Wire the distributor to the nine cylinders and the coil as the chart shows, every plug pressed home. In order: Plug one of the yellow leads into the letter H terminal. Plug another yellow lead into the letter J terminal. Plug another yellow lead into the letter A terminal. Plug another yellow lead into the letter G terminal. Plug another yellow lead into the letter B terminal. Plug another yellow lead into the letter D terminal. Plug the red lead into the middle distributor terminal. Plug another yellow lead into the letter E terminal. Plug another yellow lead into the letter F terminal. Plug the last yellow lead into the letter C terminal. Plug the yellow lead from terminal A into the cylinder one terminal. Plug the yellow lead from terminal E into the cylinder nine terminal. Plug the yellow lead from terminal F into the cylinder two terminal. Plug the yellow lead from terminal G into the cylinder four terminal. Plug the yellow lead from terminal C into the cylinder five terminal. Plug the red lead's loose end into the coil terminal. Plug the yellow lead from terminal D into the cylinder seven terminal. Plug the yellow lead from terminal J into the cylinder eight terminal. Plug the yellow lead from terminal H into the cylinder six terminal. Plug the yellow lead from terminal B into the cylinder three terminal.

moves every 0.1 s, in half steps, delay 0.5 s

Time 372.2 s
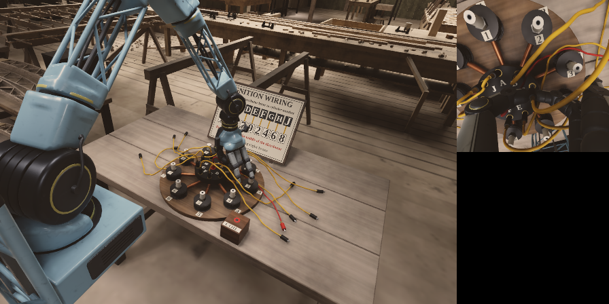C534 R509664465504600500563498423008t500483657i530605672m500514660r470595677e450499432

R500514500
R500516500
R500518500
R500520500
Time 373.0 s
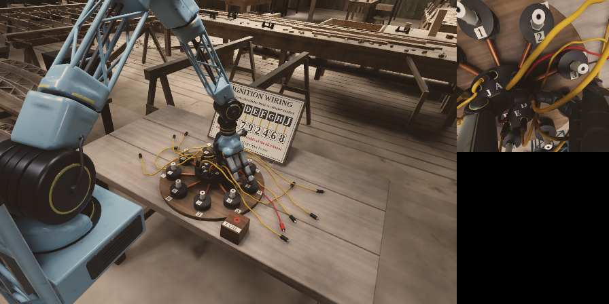C534 R509669465505600500563497422008t500483657i530605672m500514659r470595677e451502434

hold
R500504500
R500498500
hold
R500498500
hold
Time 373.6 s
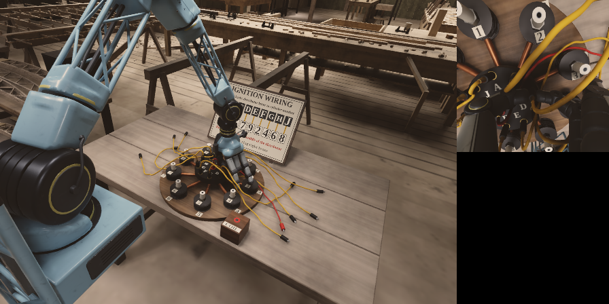C534 R509670465505600501563497422008t500483656i530605672m500514659r470595677e451503434

hold
Rt500514492i500505497m500476485r500502498
Rt500505497i500505496m500489493r500514492
Rt500494500i500512491m500505499r500520489
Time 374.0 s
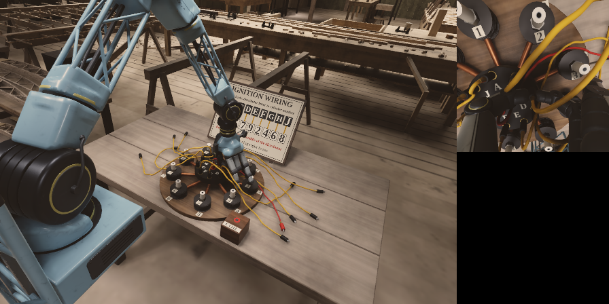C534 R509670465505600500563497423008t500483657i530605672m500514660r470595677e451503434

Rt500491501m500511500r500522486
Rt500490501i500512491m500512500r500517488
Rt500491501i500510492m500511501r500507494
R500502500t500493501m500508501
Rt500495501r500505495
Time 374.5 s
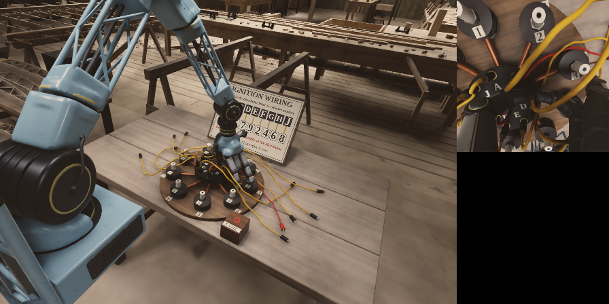C534 R509670465505600500563497423008t500482657i530609670m500514660r470602673e451503434

R497498497
R492492494m500501501r500504496
R487484490t500499501m500500501r500503497
R485476487t500500501m500498501
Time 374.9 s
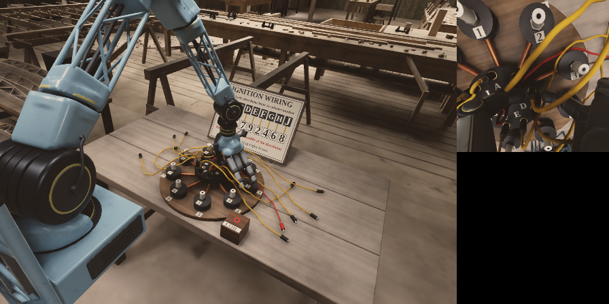C534 R509670465505600500563497423029t500473657i530623659m500526659r470620661e451502434

R482464484t500501501m500497500
R482450484t500501501m500497500r500502499
R485444487t500502500m500497499
R492448494
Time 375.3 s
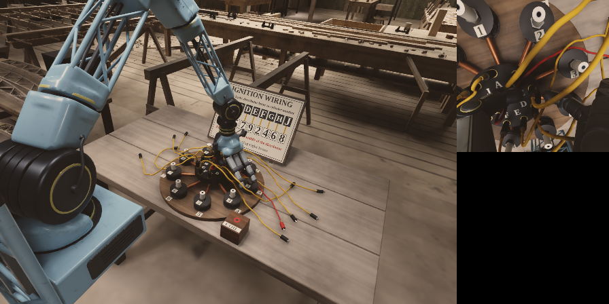C534 R508669464505600500563497423036t500470658i530624658m500529660r470624657e450502434

R497448500m500497499r500499501
R500442503499496501500t500501499r500498502
R504436507499490501500m500499500
R505434514499482501500
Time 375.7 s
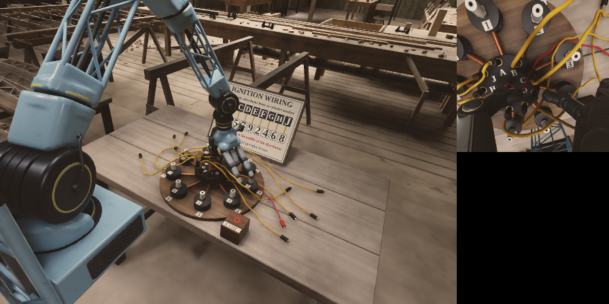C534 R505662462505600501563497423033t500471659i530624658m500527661r470625656e446496429

R509440524499470501500
R512452536500458503500
R518472544499450504500
R520492547497444506500
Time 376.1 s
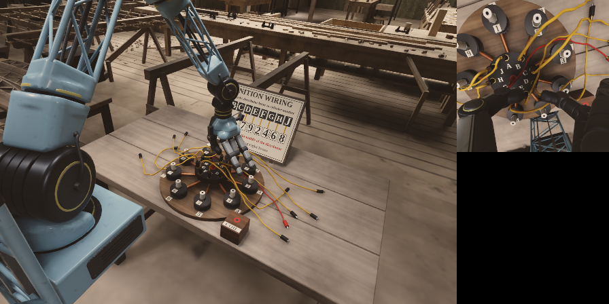C534 R504648461505600501565497424028t500473658i530624658m500524660r470626656e440489423

R516510546497446503500
R513526537499454501500
R507542524500466503500
R505556511500482503500
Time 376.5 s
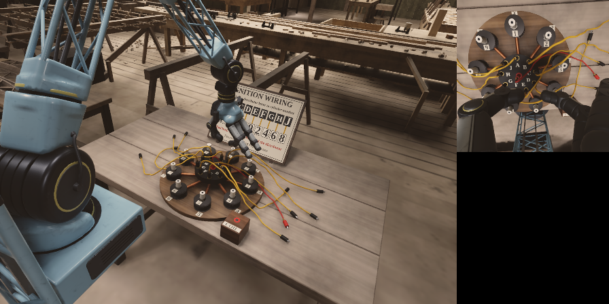C534 R506636467503600501582498442028t500473658i530624658m500524660r470625657e439484417

R501564504
R500564500
R500556500
R501546499
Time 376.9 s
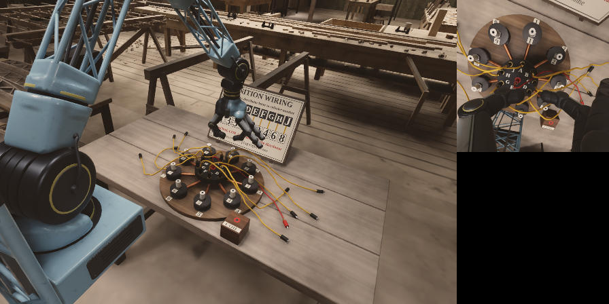C534 R509638475501600500596499473028t500473658i530624658m500524660r470625657e446488420

R499536499501500499500
R497526500
R497518500
R499512499
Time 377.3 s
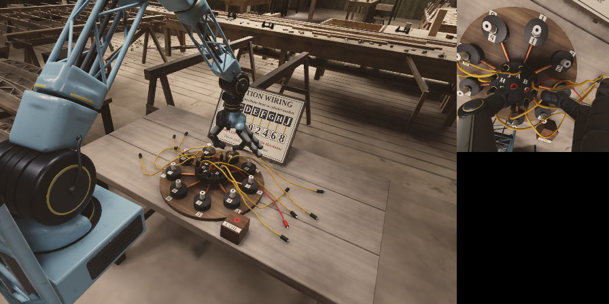C534 R510651477500600499598500481028t500473658i530624658m500524660r470625657e452495426

R500508500
hold
R500502500
hold
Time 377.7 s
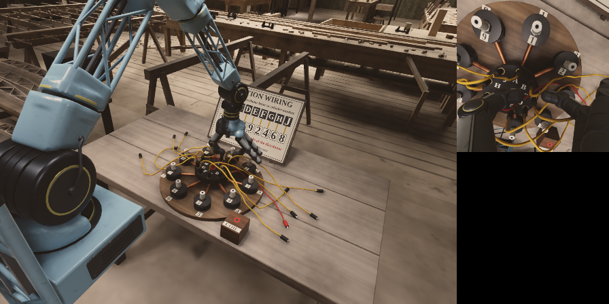C534 R510660477500600500598500481029t500473658i530624658m500525660r470625657e455499430

hold
Rt500503500m500497500
Rt500502499i500499500m500495498r500499501
Rt500501500i500501499m500499500r500500499
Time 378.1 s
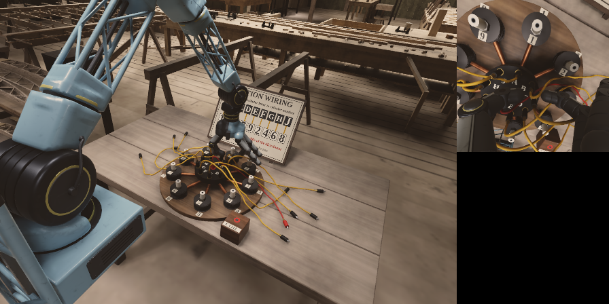C534 R510661477500600500598500481029t500473658i530624658m500525660r470625657e455500430

Rt500501499i500501499m500498499r500499500
Rt500504498i500500499m500492497r500498502
Rt500499500i500503497m500500501r500503497
R497492491t500503499i500501499m500495498r500503497
R495472477t500499502m500502502r500505496
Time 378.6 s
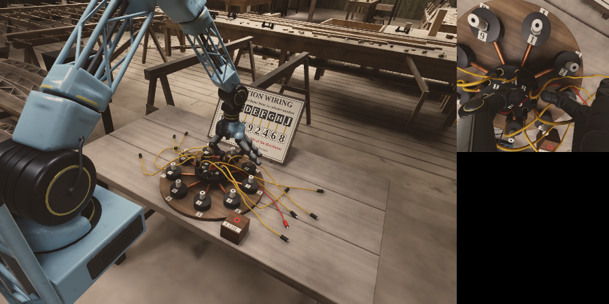C534 R510661477500600500598500481026t500474658i530624658m500523660r470625657e455500430

R492454469t500500501i500505496
R493444470m500502502
R496446482
R499454493m500501500
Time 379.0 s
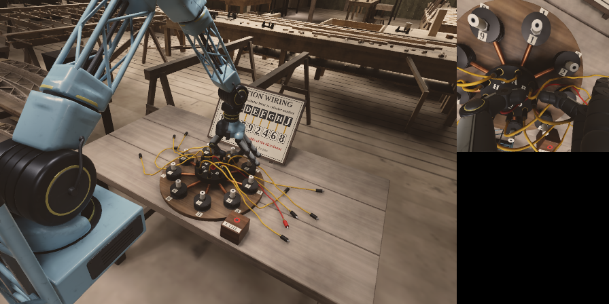C534 R510661477500600500598500481021t500476656i530620661m500520658r470621661e456500430

R499458501499498501500m500500499
R496458507499494501500
R488460514500484500500
R480466522499472499500
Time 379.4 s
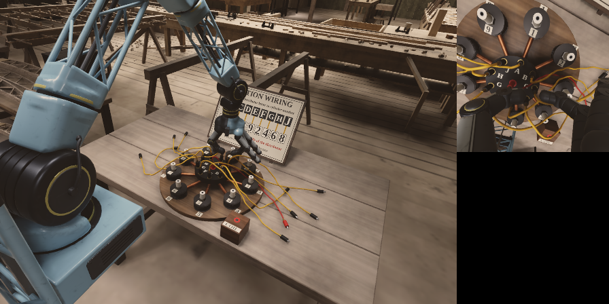C534 R509654472500600501598500481023t500476658i530622660m500522660r470622659e453493424

R471474533499458499500
R465482545499446499500
R460490550500438497500
R454498556500434497500
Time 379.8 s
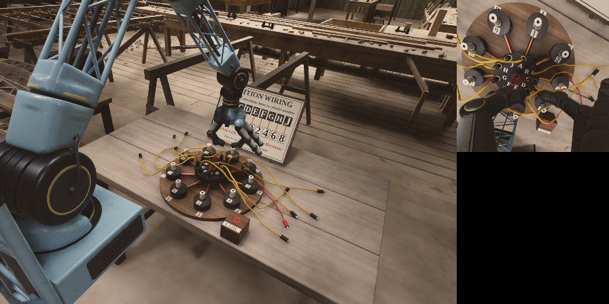C534 R508643471500600500599500483023t500476658i530625657m500522660r470623658e449488419

R451506559500434500500
R449510560500434500500
R449512560501434499500
R448514561503434497500
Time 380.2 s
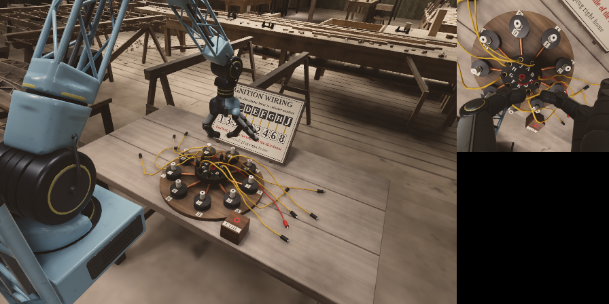C534 R502637478501600500599499513023t500476658i530625657m500522660r470623658e447486417

R448518561503434500500
R449520563503434500500
R449522563503436500500
R448522561503436500500
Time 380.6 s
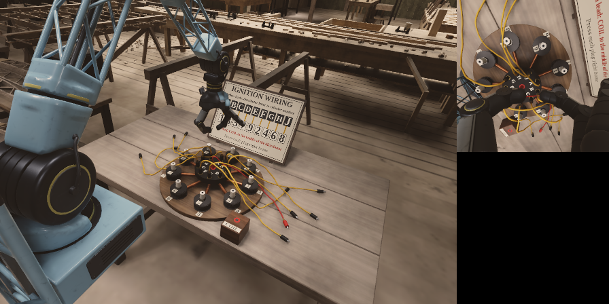C534 R492638490502600501581498559023t500476658i530625657m500522660r470623658e447488420

R448524561503436500500
R448526561503436500500
R448526561503436500500
R448526561503434500500
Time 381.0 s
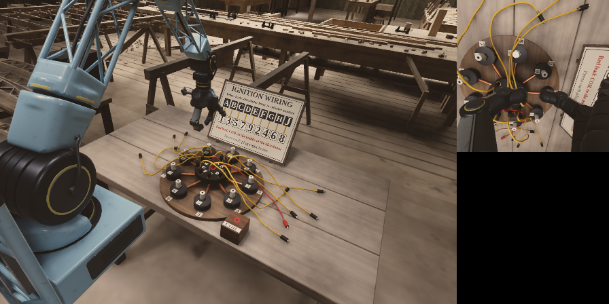C534 R481642504502600503543497590023t500476658i530625657m500522660r470623658e448492424

R449528560503434500500
R451530559504436501500
R451532559504436501500
R452532557501434501500
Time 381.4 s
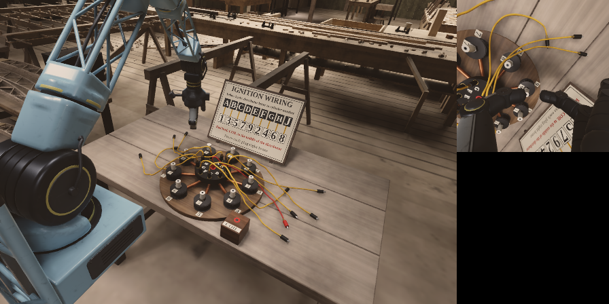C534 R470647517500600504495496600023t500476658i530625657m500522660r470623658e451499431

R452532557501434501500
R454534556503434503500
R457534550503436503500
R462534545501440501500
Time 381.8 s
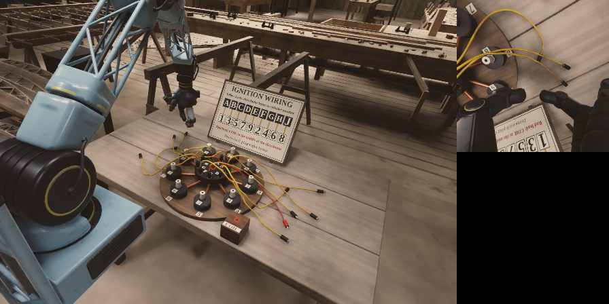C534 R459653531497600505448495585023t500476658i530625657m500522660r470623658e454509439

R467532538503446500500
R473530532503452500500
R480528525501460501500
R487528518501470501500
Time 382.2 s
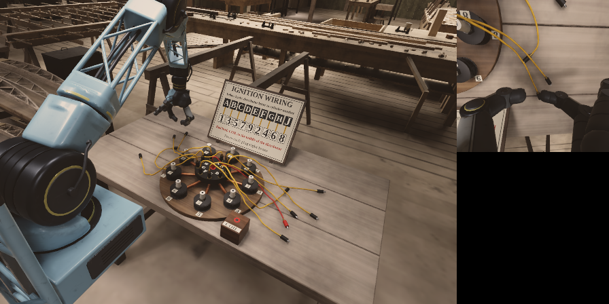C534 R449660543494600503414493550023t500476658i530625657m500522660r470623658e457523447

R490526513501482501500
R494522506
R499522501
R500518500
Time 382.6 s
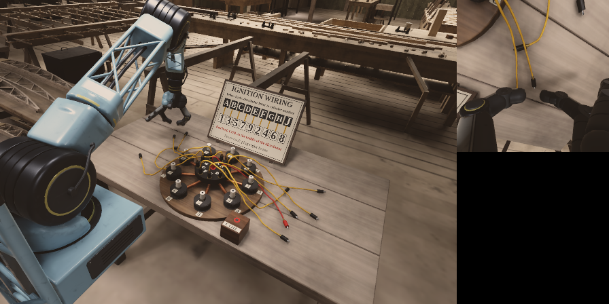C534 R441667551492600501401492511023t500476658i530625657m500522660r470623658e458536454

R500512500
R500508500
hold
R501502499
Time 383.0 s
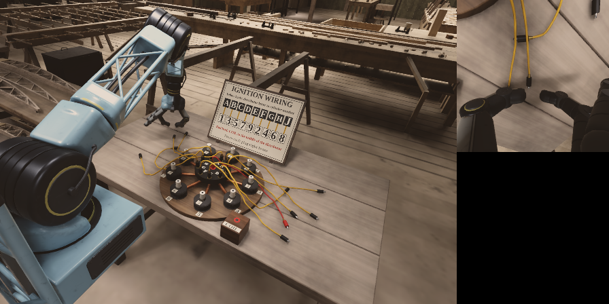C534 R439673554491600499401491495023t500476658i530625657m500522660r470623658e458543457

hold
hold
hold
R500514500497498500500
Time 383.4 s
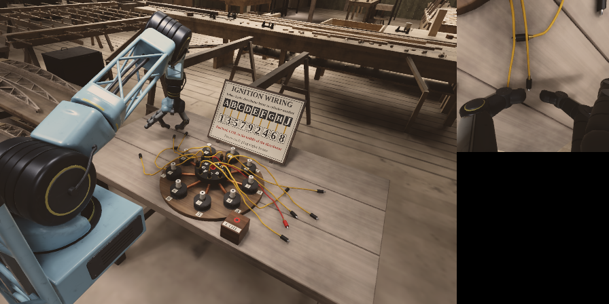C534 R439676554491600499401491496023t500476658i530625657m500522660r470623658e458545457

R503530500494498500500
R503544500493500498500
R503544500493500498500
R501542499
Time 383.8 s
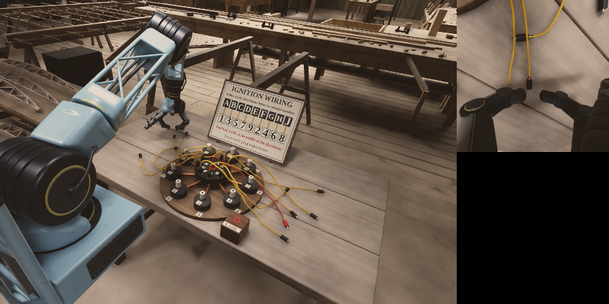C534 R439676554491600500400491496023t500476658i530625657m500522660r470623658e458545457

R503538500
R501530501
R500520500
R500510500
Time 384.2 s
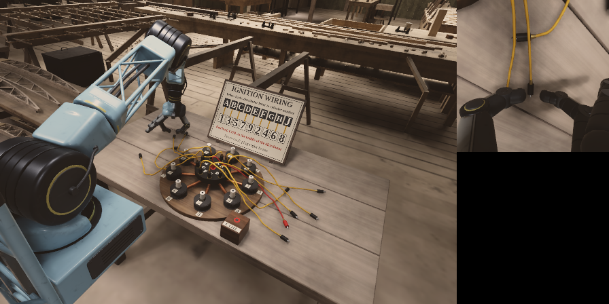C534 R440683554492600495400491495023t500476658i530625657m500522660r470623658e457551459

hold
hold
R499504499
Rt500503501m500497500r500501499
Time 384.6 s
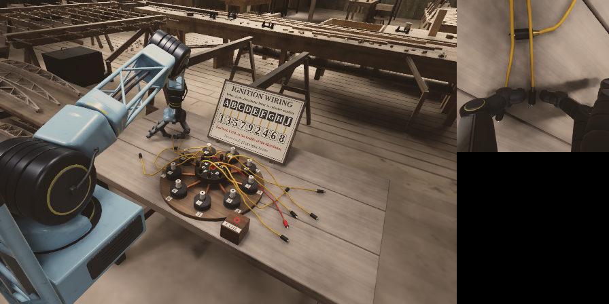C534 R440690554492599494400491495023t500476658i530625657m500522660r470623658e456558462

Rt500504501m500495501
hold
Rt500504500m500495500r500502498
Rt500504500m500494500
Rt500504500m500494500
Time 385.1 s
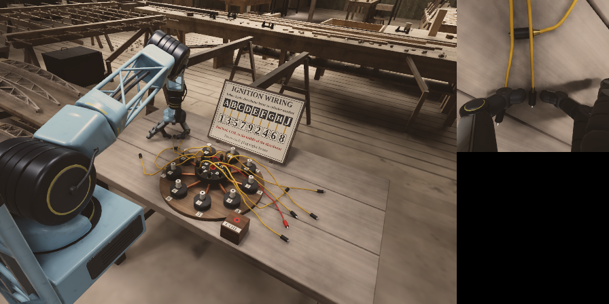C534 R440691554492600495400492495023t500476657i530625657m500522660r470623658e456558462

Rt500504500m500495500
Rt500500499m500499499
Rt500507496i500497502m500489493r500500499
Rt500513493i500494505m500479487r500497502
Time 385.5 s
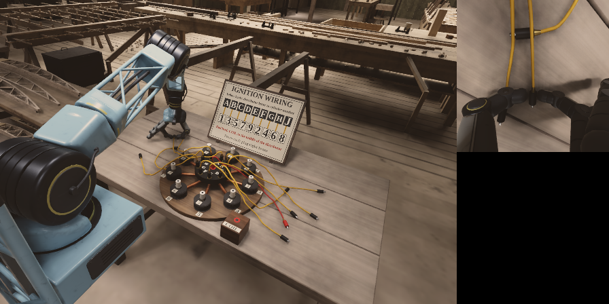C534 R440690554493600495400492495015t500479658i530625657m500517660r470622659e456558462

Rt500518490i500493506m500473481r500494505
Ri500492506m500475483r500494505
Ri500492506m500475483r500495504
R499502499i500492506r500496503
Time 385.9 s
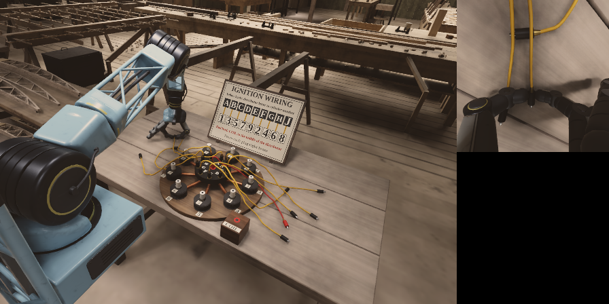C534 R440690554492600495400492495011t500480658i530625657m500513661r470622659e456558462

R499498499t500517491i500492505r500496503
R497492500i500492505
R501482499i500492505m500474483r500498501
R507468493t500517490i500492505
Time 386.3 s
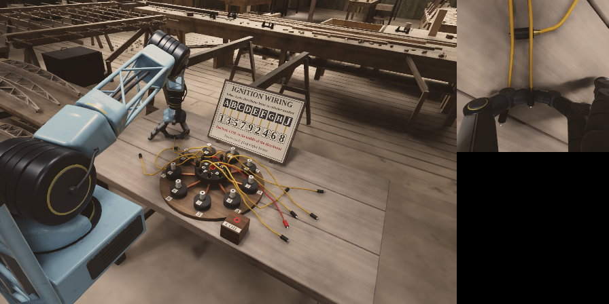C534 R440691554492600495400492495006t500481657i530618663m500511659r470614666e456558462

R513454488i500492505
R516444485i500494503r500497502
R523432481499500501500i500497501r500495503
R529422475496502501500
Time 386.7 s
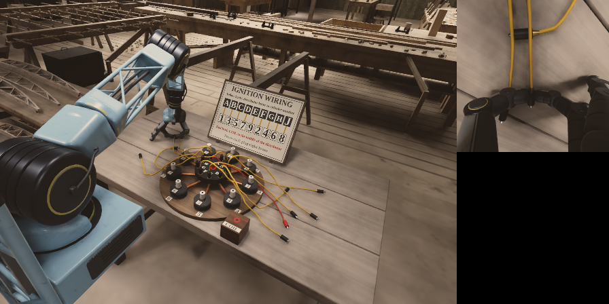C534 R440690554492600494400492495006t500482657i530607670m500511659r470609669e456558462

R536410468492508500500i500498501r500498501
R537402464489514500500i500497501r500498501
R542398463483520500500
R543400461476526501500
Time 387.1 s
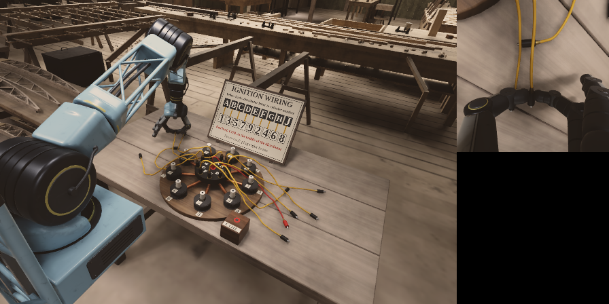C534 R443679552492600495400492495006t500482657i530598675m500511659r470607671e458550459

R540404464472530502500r500498501
R537406467469534505500
R537410467467536506500
R537414470467538509500r500498501
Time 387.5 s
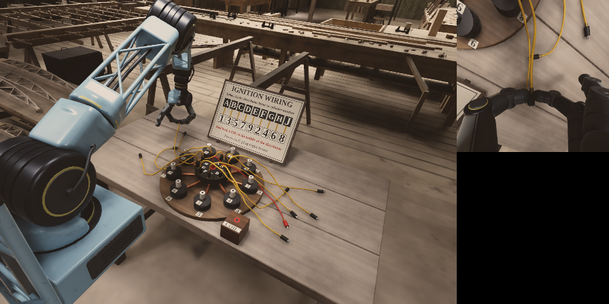C534 R450660545491599490400492503006t500482657i530595676m500511659r470603673e462536452

R536418471467540512500
R533420471469540514500
R533424471469540516500
R533426471469540519500
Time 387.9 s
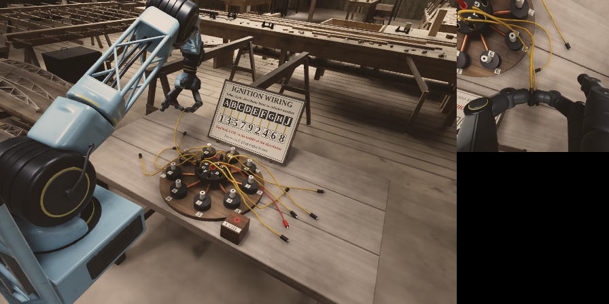C534 R458639537485595474404492527006t500482657i530594676m500511659r470601674e464529448

R534430472471540522500
R533434474473540524500
R534446472474540525500
R534468475478538526500
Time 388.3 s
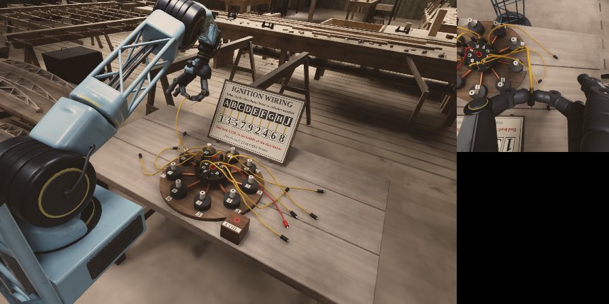C534 R465624531470588463415493552006t500482657i530594676m500511659r470600674e468530447

R540492478481538527500
R546514478483538528500
R550534480484538529500
R556548480488538531500
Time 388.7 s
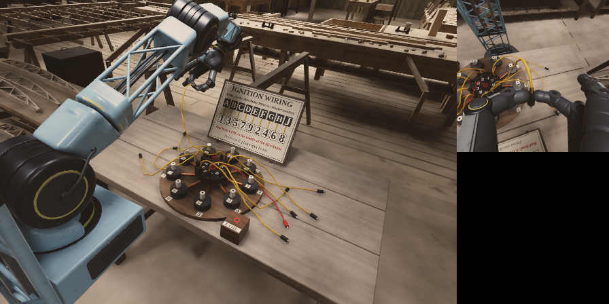C534 R472606524444572460438495578006t500482657i530594676m500511659r470600675e477534444

R558556480491540531500
R560558478492540530500
R561558477495538530500
R563556476497538528500
